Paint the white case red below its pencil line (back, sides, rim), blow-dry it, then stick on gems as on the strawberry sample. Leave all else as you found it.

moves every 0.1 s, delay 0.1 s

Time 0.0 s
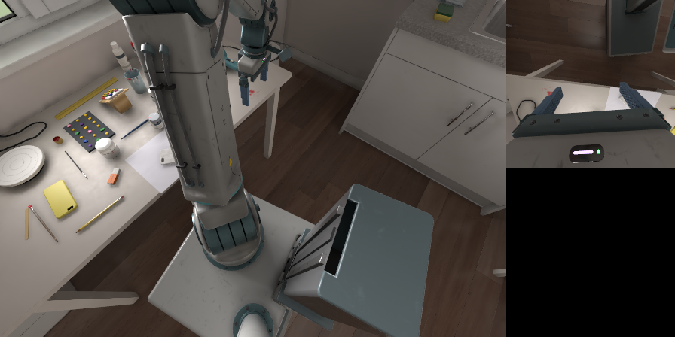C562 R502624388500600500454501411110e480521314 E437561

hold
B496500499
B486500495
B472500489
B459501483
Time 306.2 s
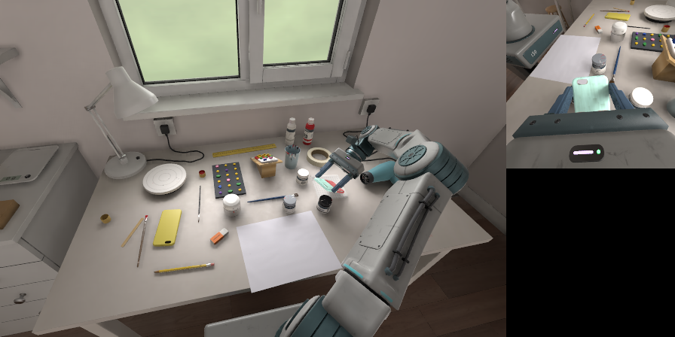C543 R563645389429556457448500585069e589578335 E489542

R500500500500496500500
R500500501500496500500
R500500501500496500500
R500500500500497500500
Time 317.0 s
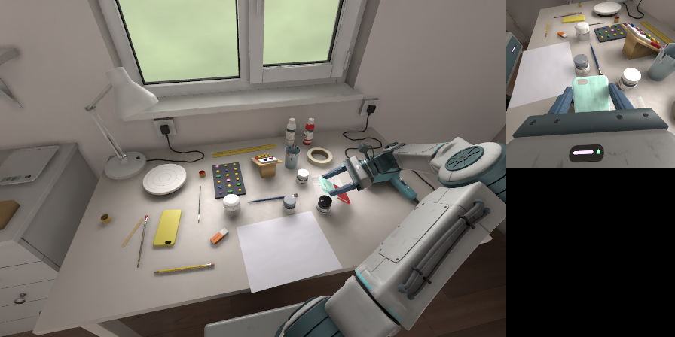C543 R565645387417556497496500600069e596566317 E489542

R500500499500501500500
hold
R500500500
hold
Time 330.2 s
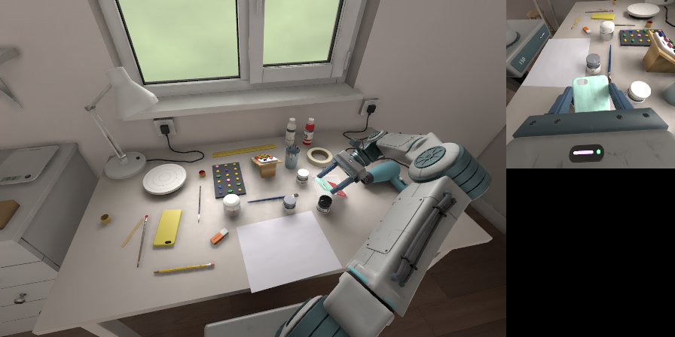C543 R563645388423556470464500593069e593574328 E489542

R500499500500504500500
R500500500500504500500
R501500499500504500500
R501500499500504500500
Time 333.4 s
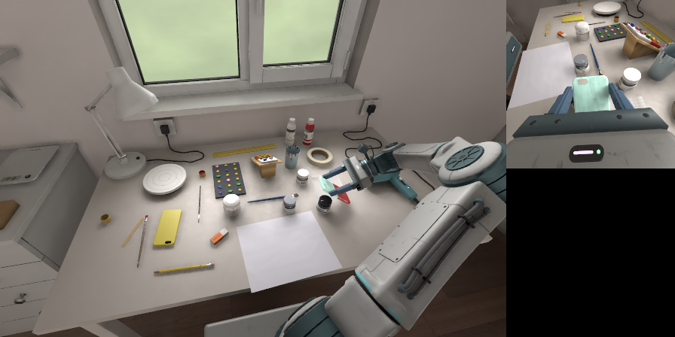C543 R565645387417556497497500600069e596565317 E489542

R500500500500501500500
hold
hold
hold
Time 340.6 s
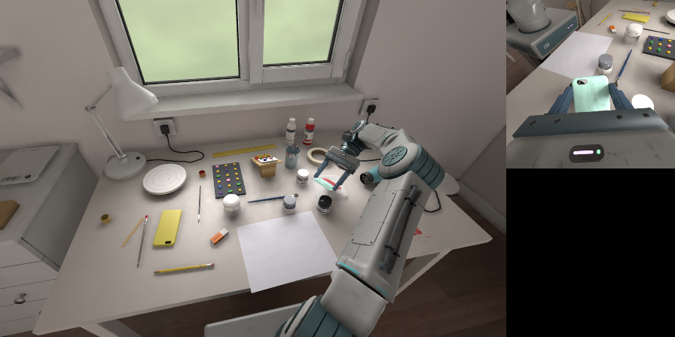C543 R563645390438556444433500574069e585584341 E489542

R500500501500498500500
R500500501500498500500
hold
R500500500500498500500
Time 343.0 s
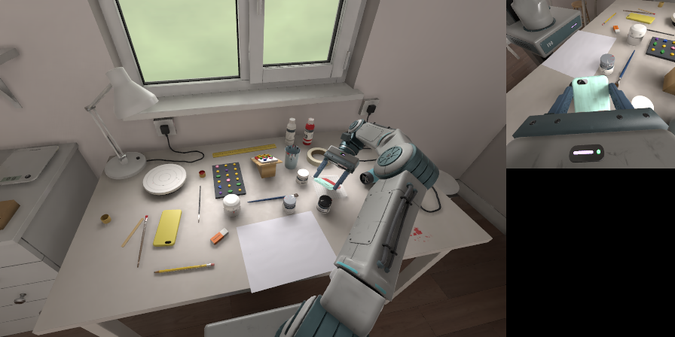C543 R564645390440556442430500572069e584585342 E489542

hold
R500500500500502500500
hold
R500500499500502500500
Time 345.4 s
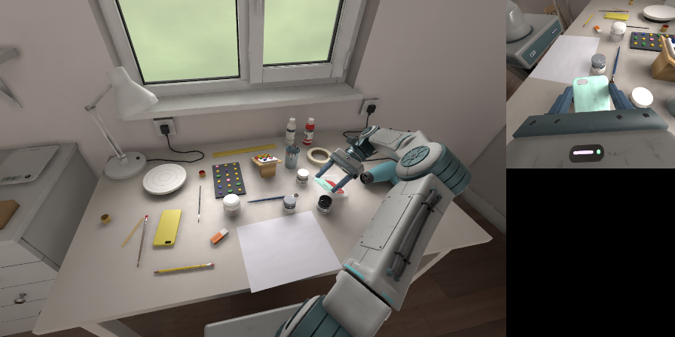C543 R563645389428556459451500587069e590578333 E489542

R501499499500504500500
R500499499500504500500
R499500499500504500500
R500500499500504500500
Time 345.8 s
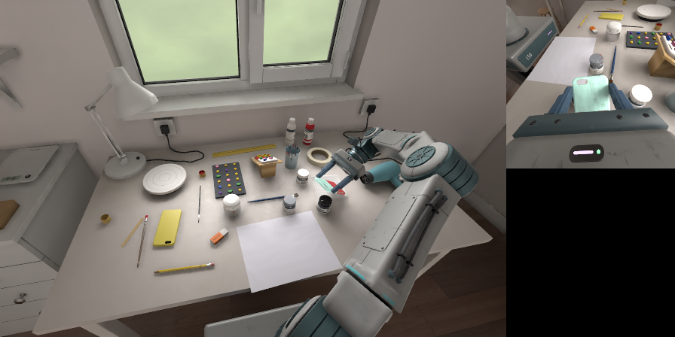C543 R563645388426556463455500589069e591577332 E489542

R500500500500504500500
R500500500500505500500
R500500499500505500500
R501499499500504500500
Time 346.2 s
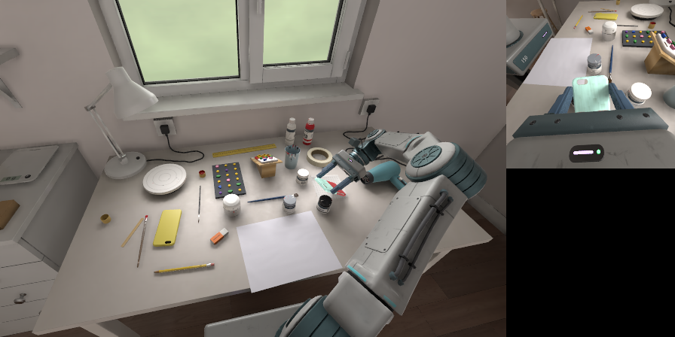C543 R563645388423556468462500592069e593574329 E489542

R501500500500504500500
R500500500500504500500
R500500499500504500500
R500500499500504499500
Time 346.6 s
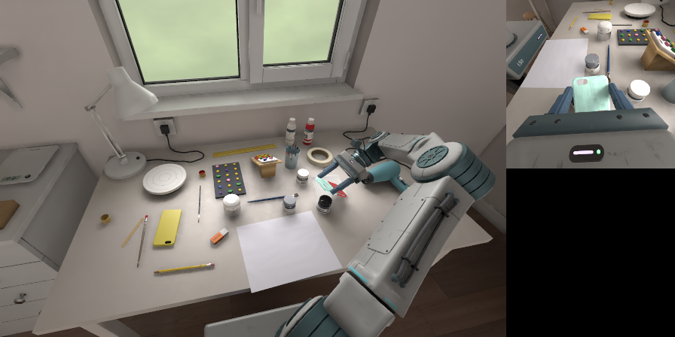C543 R563645388421556473467500595069e593573327 E489542

R500500499500504500500
R501499500500504500500
R501500500500504500500
R501500499500504500500
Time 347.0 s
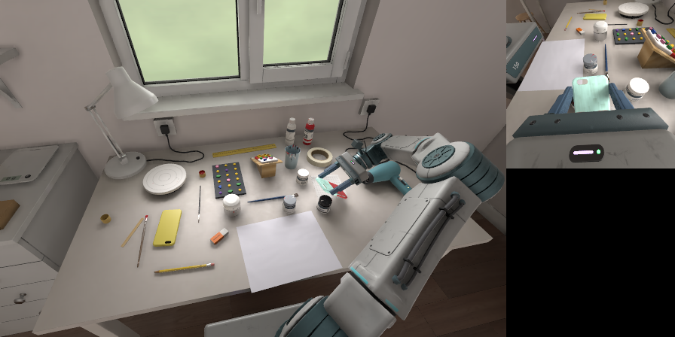C543 R564645388420556477473500596069e594571325 E489542

R500500499500504500500
R500500500500503500500e504499494
R500500500500503500500
R501500500500504500500
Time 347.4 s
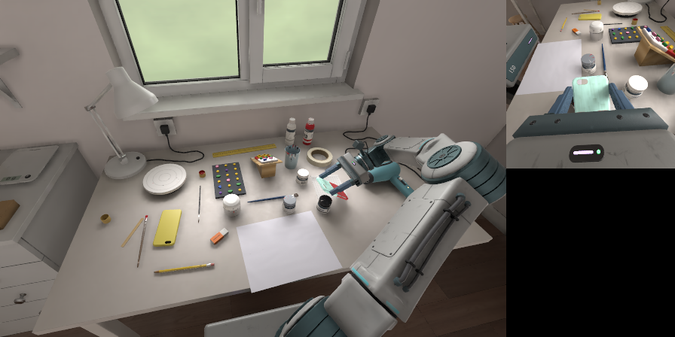C543 R564645388419556482478500597069e595571323 E489542

R501499499500504500500
R500500499500503500500
R501500500500503500500
R501500500500503500500
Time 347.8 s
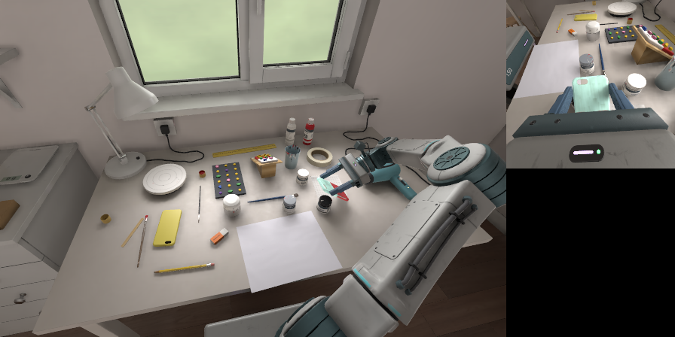C543 R564645387418556485482500598069e596569321 E489542

R501499500500503500500
R500500500500503500500
R500500500500503500500
R500500499500503500500
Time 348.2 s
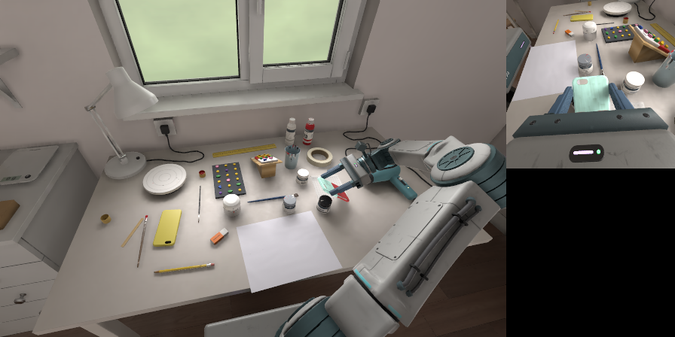C543 R564645388418556489487500599069e596568319 E489542

hold
R501500500500502500500
R501500500500502500500
R501500499500503500500
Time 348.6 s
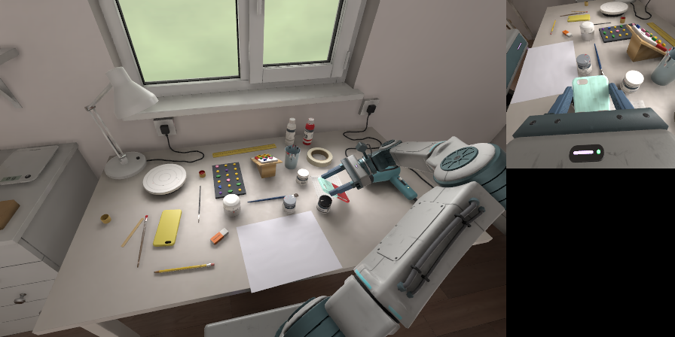C543 R565645387417556492491500600069e596567318 E489542

hold
R500499500500502500500
hold
R501500500500502500500
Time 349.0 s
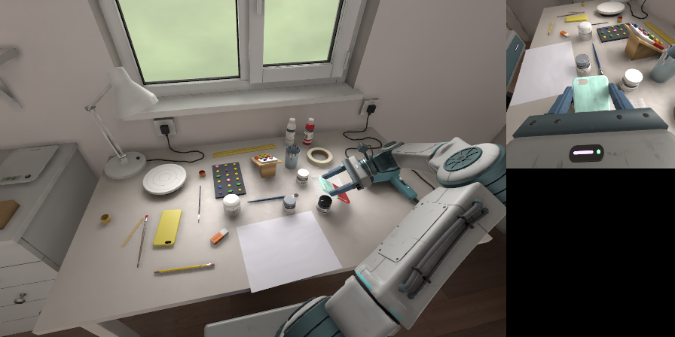C543 R565645387417556495494500600069e596567317 E489542

hold
R500500500500501500500
R499499500500501500500
hold
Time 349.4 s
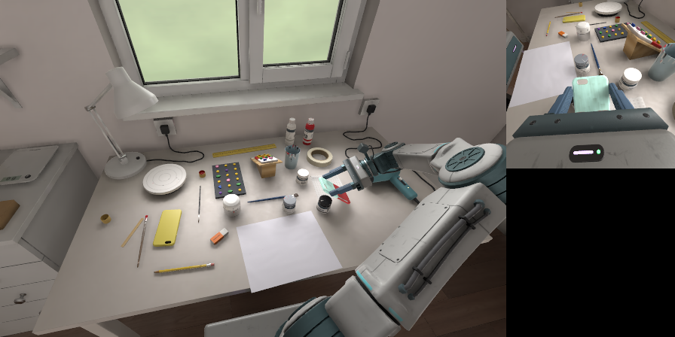C543 R565645387417556496495500600069e597566317 E489542

R501500500500501500500
hold
hold
hold
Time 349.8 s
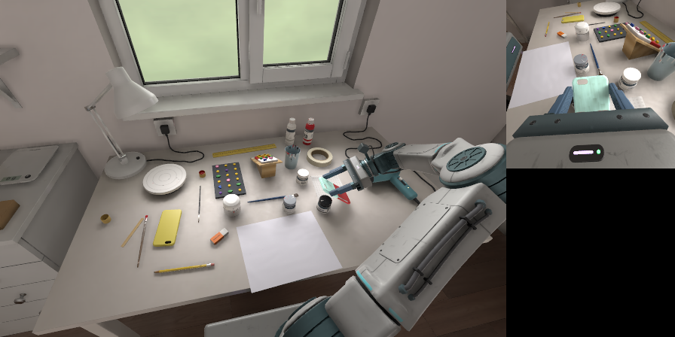C543 R565645387417556497497500600069e597566316 E489542

hold
hold
R501496499501498498500
R502493498501493496500
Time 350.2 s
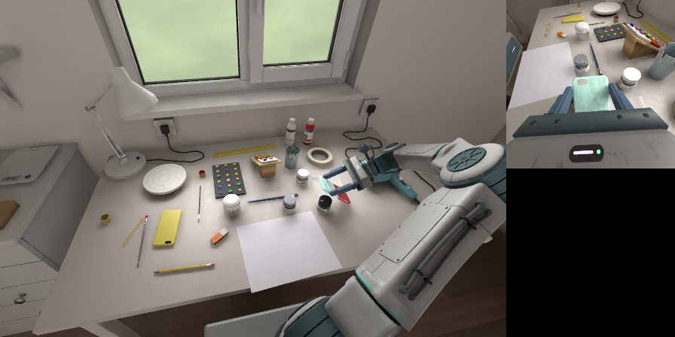C543 R565645387417556497497500600069e597566316 E489542

R504493496501484492500
R506496496502477489500
R508497496503473488500
R509498495504471488500
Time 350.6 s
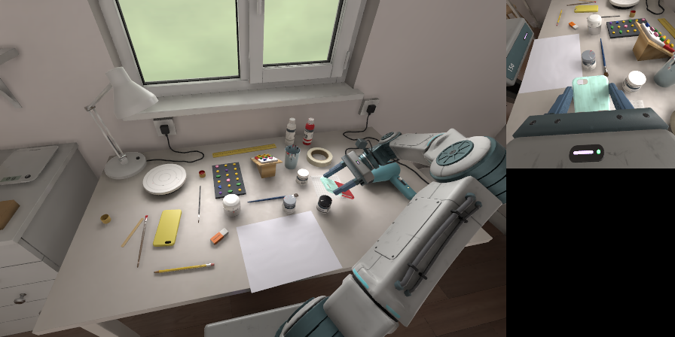C543 R567643386425564483477499597069e592565320 E489542

R510498496506471488500
R510498496507471489500e487496510
R510497497507471491500
R511497498507470493500
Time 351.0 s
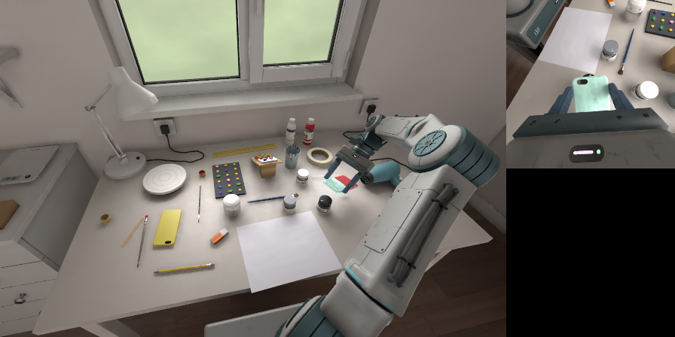C543 R571642384452578460435499576069e585563327 E489542

R510497499507469494500
R510497498507469495500
R510496499505469497500
R510495499504469498500e495496501
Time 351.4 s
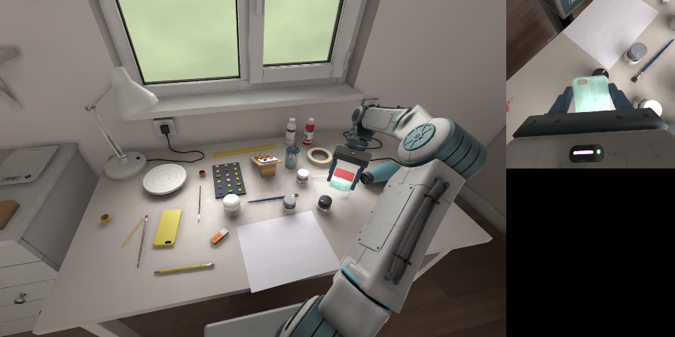C543 R575641384476585453411499545069e581561329 E489542

R510496500502468499500
R510496499501468500500
R510495500499469500500
R510494500497469499500
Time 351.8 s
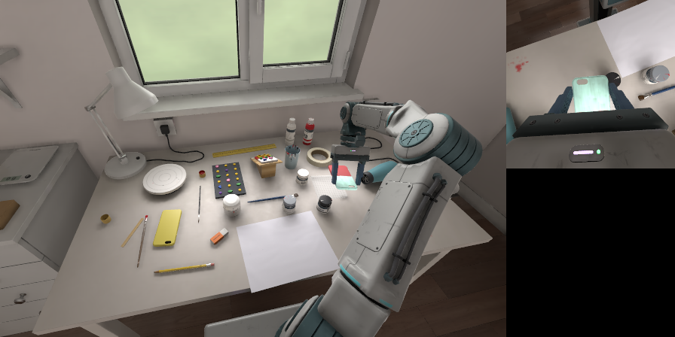C543 R580639383499587451400500501069e579559329 E489542

R510494500495469498500
R510494499493469497500e494497502
R511494500492469496500
R511495500491470494500
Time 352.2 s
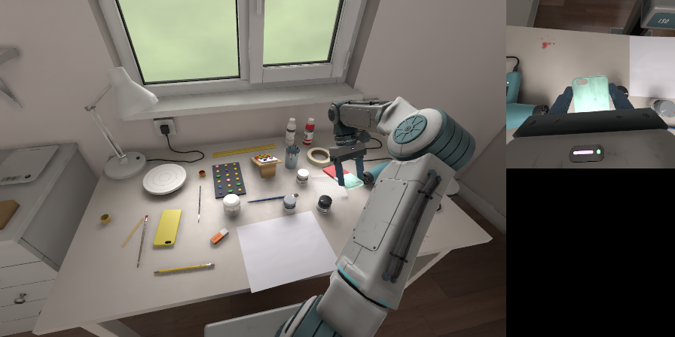C543 R584636383524583450410500457069e576558330 E489542

R510494501491471492500
R510493502492471491500
R511493502492471489500e491490496
R511493503492471487500e491490495
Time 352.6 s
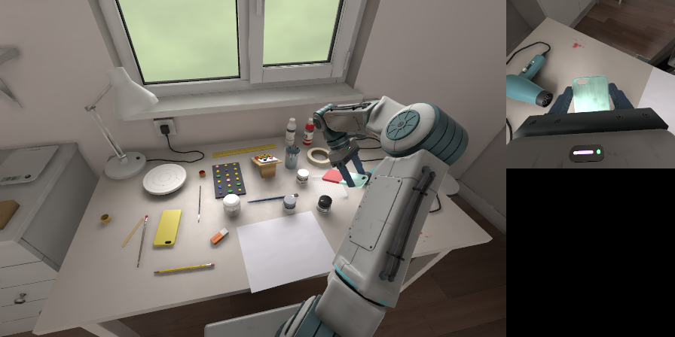C543 R589634384556571459440500420069e570554330 E489542

R510492504493472486500e490488493
R508493504495473486500e490487492
R507501504497477488500
R505511503498483491500
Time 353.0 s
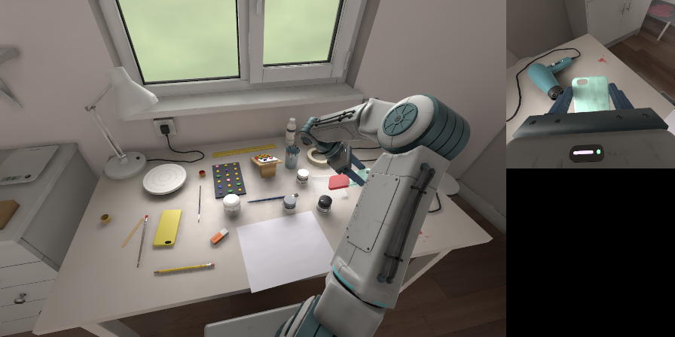C543 R593631385579556478472501404069e567550328 E489542

R503523502499491495500
R501532501499496498500
R500530501
R500521500500500500500e506514510
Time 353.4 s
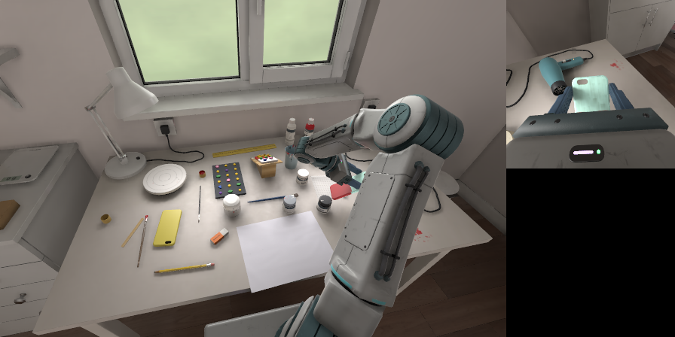C543 R594639386587549490489500401069e567552331 E489542

R500510499
hold
hold
hold
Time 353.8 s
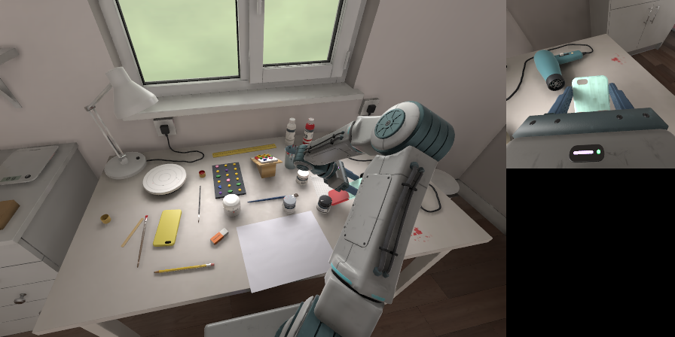C543 R594645386587549490489500401069e568556333 E489542

R500500500
hold
hold
R500500501
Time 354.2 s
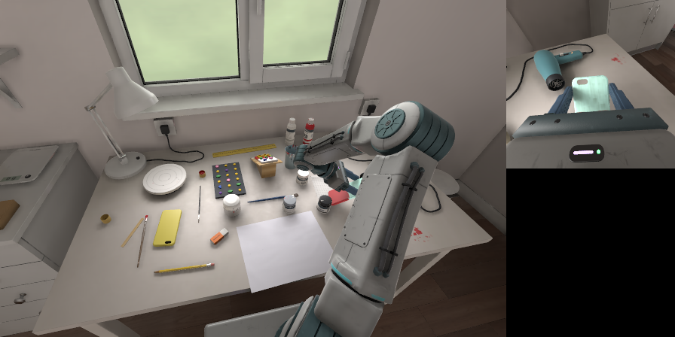C543 R594645386587549490489500401069e569556333 E489542

R500500501500499500500
R500500501
R500500501500498500500
hold
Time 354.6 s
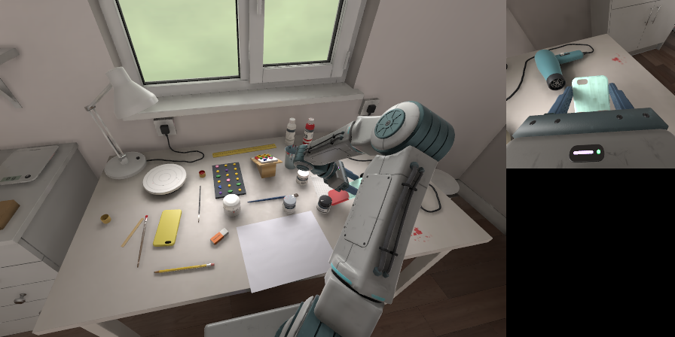C543 R594645386587549491490500401069e568556333 E489542

R499500501500498500500
R499499502
R499499502500498500500
R500500502500498500500
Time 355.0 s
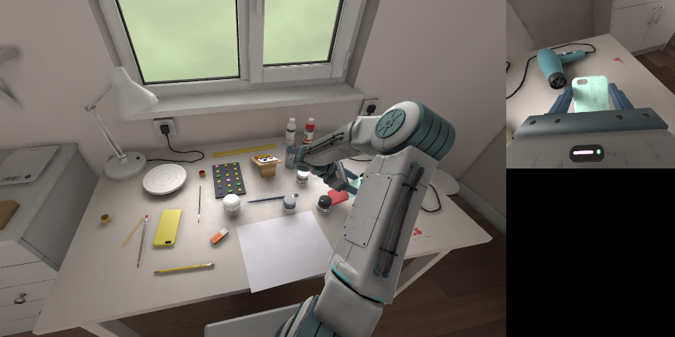C543 R594645387587549493492500400069e568555333 E489542

R500500502500497500500
R500500503500497500500
R500500503500497500500
R499500503500497500500
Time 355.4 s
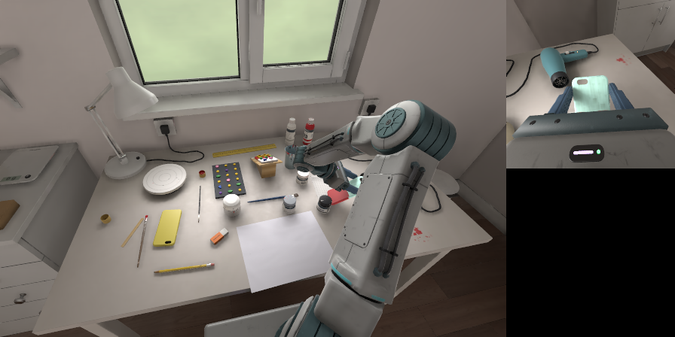C543 R594645388587549497496500400069e568555333 E489542

R499500503500497500500
R499499503500497500500
R500499503500496500500
R500500503500496500500
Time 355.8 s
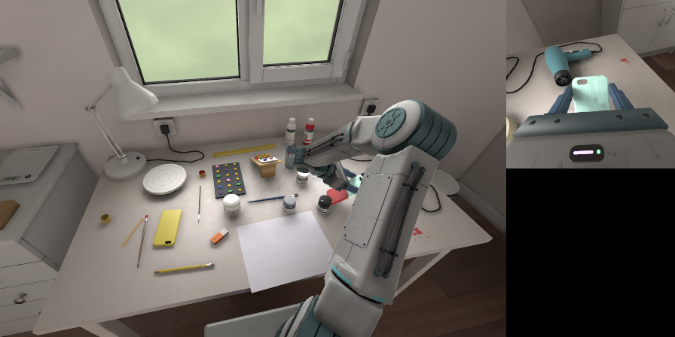C543 R593645389587549500500500400069e568555332 E489542

R499500503500496500500
R499500504500496500500
R499500504500496500500
R499500504500496500500
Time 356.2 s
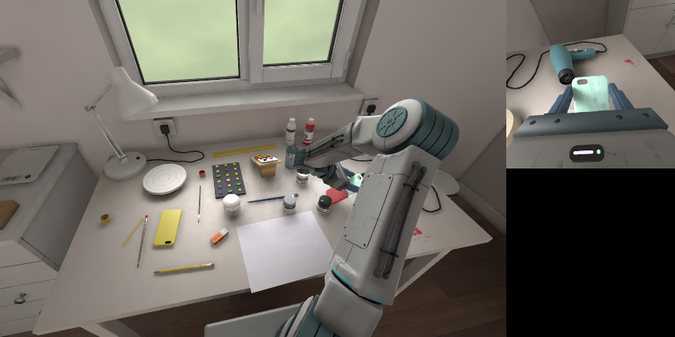C543 R593645391587548505506500400069e568554332 E489542

R499500504500495500500
R499500504500495500500
R499500504500496500500
R499500505500495500500
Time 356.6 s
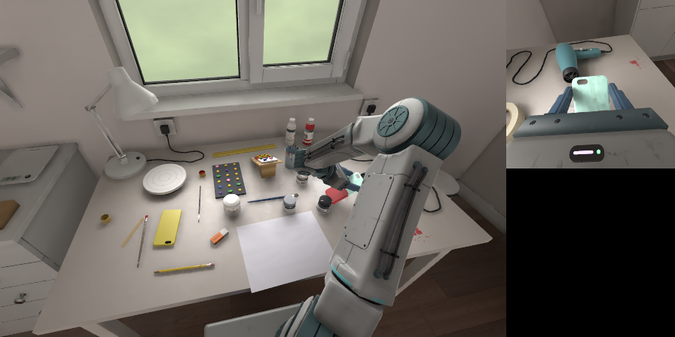C543 R593645392587548511513500401069e568553331 E489542

R499500505500495500500
R499500504501495500500
R498500505501495500500e504499497
R498499505500495500500
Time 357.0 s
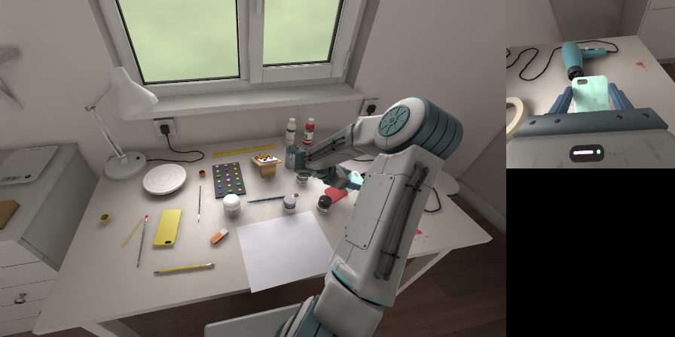C543 R592645394586548517520500402069e568552330 E489542

R498500505500495500500
R498500505500494500500
R499500504500494500500
R499499505500495500500
